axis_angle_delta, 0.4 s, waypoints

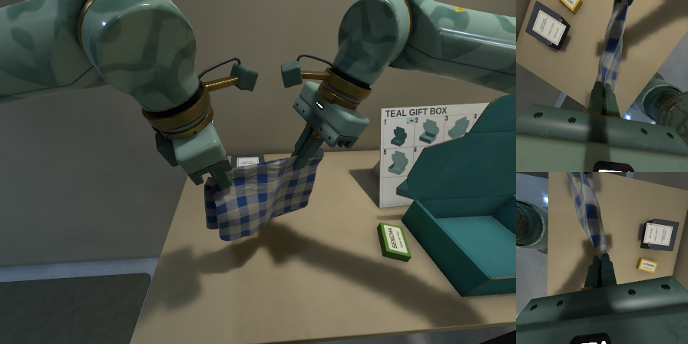R 505 -77 266, 6 34 -94, 91 37 19, 4. L 451 56 267, 28 -19 -94, -90 -38 -19, 4. Base. Head 0 38. Camera 202 -2 472, 79 0 -61, 0 -100 0

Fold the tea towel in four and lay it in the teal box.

right position: 0.1 0.1 -0.1; rotation: -0.76 0.26 0.60 0.4; gripper: 0.1
left position: 0.1 0.2 -0.1; rotation: -0.67 0.11 0.73 0.3; gripper: 0.1
base: 0.0 0.0 0.0
